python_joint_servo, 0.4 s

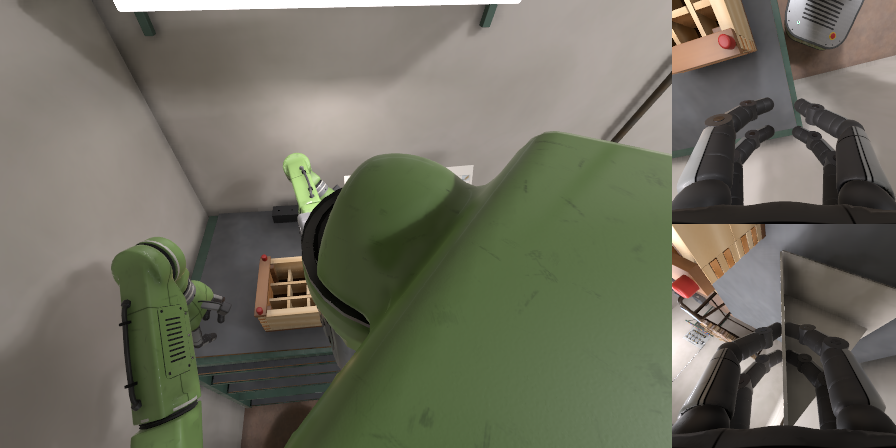R joints 47 26 42 18 80 150 108, 265 -612 137, -73 -5 -68, 51 -71 -49, 0, tips 18 -7 146, 18 6 146, -18 6 146, -18 -7 146. L joints -45 6 62 46 116 152 87, 421 -144 198, 0 0 -100, -27 96 0, 22, tips 18 19 146, 18 -19 147, -18 -19 146, -18 18 146. Torso joints 846. Base. Head -64 49. Camera 66 -73 810, 28 -58 -76, -90 -44 0
right.servo_j([0.829, 0.448, 0.733, 0.310, 1.394, 2.615, 1.889])
right.gripper.move(0.000)
right.move_thumb(0.018, -0.007, 0.146)
right.move_index(0.018, 0.006, 0.146)
right.move_middle(-0.018, 0.006, 0.146)
right.move_ring(-0.018, -0.007, 0.146)
left.servo_j([-0.787, 0.108, 1.086, 0.802, 2.030, 2.654, 1.525])
left.gripper.move(0.022)
left.move_thumb(0.018, 0.019, 0.146)
left.move_index(0.018, -0.019, 0.147)
left.move_middle(-0.018, -0.019, 0.146)
left.move_ring(-0.018, 0.018, 0.146)
torso.move(0.846)
base.move(0.000, 0.000, 0.000)
head.move(-1.117, 0.862)

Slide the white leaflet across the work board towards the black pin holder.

right.servo_j([0.795, 0.532, 0.637, 0.300, 1.411, 2.622, 1.925])
right.move_thumb(0.018, 0.009, 0.137)
right.move_index(0.018, -0.018, 0.132)
right.move_middle(-0.018, -0.017, 0.132)
right.move_ring(-0.018, 0.019, 0.131)
left.servo_j([-0.787, 0.112, 1.084, 0.800, 2.030, 2.654, 1.525])
left.move_thumb(0.018, 0.019, 0.147)
left.move_index(0.018, -0.020, 0.147)
left.move_ring(-0.018, 0.019, 0.147)
head.move(-1.116, 0.862)
